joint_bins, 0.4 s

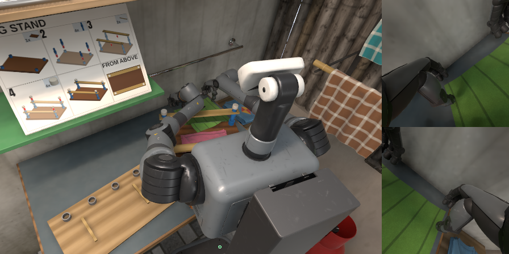R joints 47 30 -33 55 46 -49 3, 765 -251 834, 4 1 -100, 96 27 4, 49, tips 17 14 124, 27 80 124, 6 80 125, -16 80 121. L joints 62 2 -62 43 19 -63 74, 720 -55 834, 4 0 -100, -98 -19 -4, 51, tips 17 -13 124, 27 -80 125, 6 -80 124, -16 -80 121. Torso joints 655. Base. Camera -238 311 1730, 64 -30 -71, -36 -93 7

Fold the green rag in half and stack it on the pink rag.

127 126 127 124 128 132 126 132 128 128 128 128 128 128 128 128 128 128 128 128 127 126 126 124 127 132 130 134 128 128 128 128 128 128 128 128 128 128 128 128 128 128 128 128
